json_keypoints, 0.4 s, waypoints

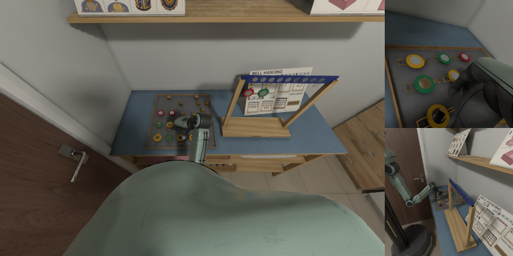R 496 -86 860, -4 11 -99, 93 37 0, 45, tips 20 12 149, 20 100 150, 8 53 89, -14 49 80. Base. Camera 96 -23 1550, 51 -18 -84, -33 -94 0
{"arm": {"points": [501.2, -99.3, 978.7, 465.7, -98.2, 859.6, 526.1, -74.2, 859.5], "thumb": [19.8, 12.1, 148.9], "index": [19.9, 99.6, 150.4], "middle": [8.1, 52.8, 89.0], "ring": [-13.6, 48.5, 79.7]}, "base": [0.0, 0.0, 0.000]}

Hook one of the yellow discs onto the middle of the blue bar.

{"arm": {"points": [501.3, -99.3, 942.9, 470.7, -96.3, 823.7, 521.6, -76.1, 823.7], "thumb": [19.9, 19.6, 148.9], "index": [19.9, 91.7, 150.4], "middle": [8.1, 52.9, 89.0], "ring": [-13.6, 48.5, 79.8]}}
